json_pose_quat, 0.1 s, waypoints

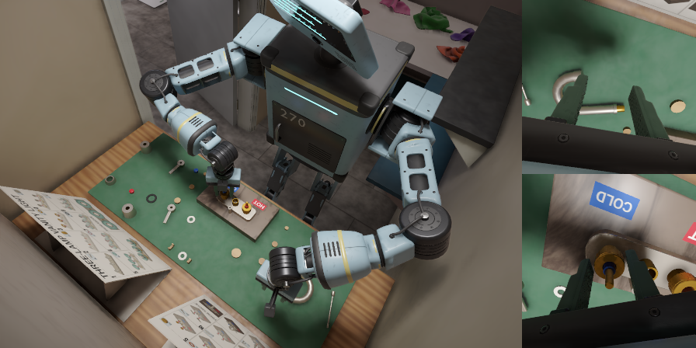R 326 -153 89, 0 0 -100, -54 84 0, 40. L 522 186 143, 0 0 -100, 4 -100 0, 50. Base. Camera 785 244 1058, -51 -29 -81, -57 82 7
{"right": {"position": [0.326, -0.153, 0.089], "rotation": [0.000, 0.281, -0.960, 0.000], "gripper": 0.040}, "left": {"position": [0.522, 0.186, 0.143], "rotation": [0.002, 1.000, 0.021, 0.002], "gripper": 0.050}, "base": [0.000, 0.000, 0.000]}

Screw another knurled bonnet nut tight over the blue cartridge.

{"right": {"position": [0.326, -0.152, 0.090], "rotation": [0.000, 0.277, -0.961, 0.000], "gripper": 0.025}, "left": {"position": [0.522, 0.186, 0.144], "rotation": [0.002, 1.000, 0.018, 0.000]}, "base": [0.000, 0.001, 0.000]}
